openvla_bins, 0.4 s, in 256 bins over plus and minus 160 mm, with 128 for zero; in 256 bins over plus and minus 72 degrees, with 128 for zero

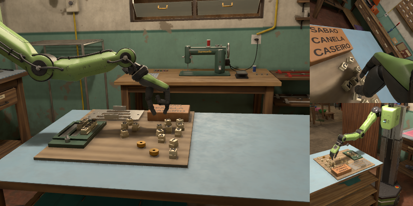R 16 29 1065, 8 100 4, 98 -8 18, 12, tips 15 28 124, 15 67 125, 6 43 74, -10 41 65. Base. Camera 407, -3 -96 -27

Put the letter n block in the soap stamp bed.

128 133 129 128 128 128 32 128 128 128 128 128 128 128 128 128 128 128 128 128 128 128
